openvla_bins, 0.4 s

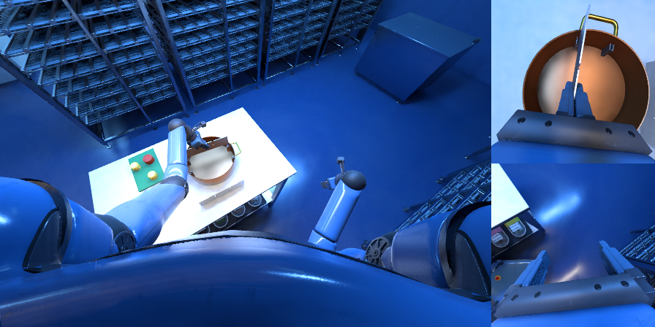R 424 90 787, 22 13 97, 95 -26 -18, 94. L -226 -100 944, 39 30 87, 40 80 -45, 7. Base. Camera 903, 0 -49 -87

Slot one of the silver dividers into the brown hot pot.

128 128 128 128 128 128 255 128 138 146 128 128 128 0 128 128 128
